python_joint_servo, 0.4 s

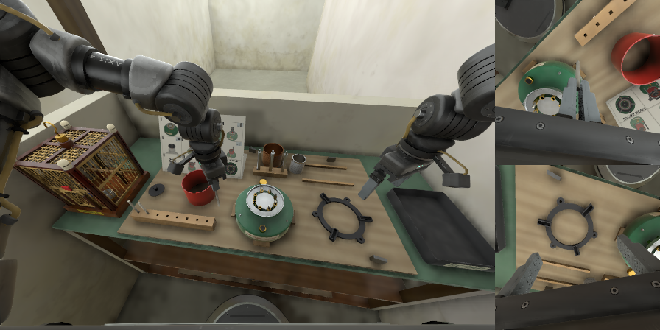R joints 137 53 -124 130 -77 23 141, 400 -360 293, 1 0 -100, -34 94 -1, 110. L joints 118 15 -109 117 -68 20 131, 443 100 250, -1 0 -100, 87 49 -1, 6. Torso joints 753. Base. Head 0 45. Camera 132 0 651, 70 0 -71, 0 -100 0
right.servo_j([2.392, 0.931, -2.162, 2.276, -1.351, 0.406, 2.468])
right.gripper.move(0.110)
left.servo_j([2.059, 0.256, -1.896, 2.037, -1.182, 0.341, 2.278])
left.gripper.move(0.006)
torso.move(0.753)
base.move(0.000, 0.000, 0.000)
head.move(-0.002, 0.789)

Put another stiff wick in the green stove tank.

right.servo_j([2.393, 0.930, -2.161, 2.275, -1.351, 0.409, 2.469])
left.servo_j([2.079, -0.018, -1.833, 1.799, -1.178, 0.437, 2.346])
left.gripper.move(0.000)
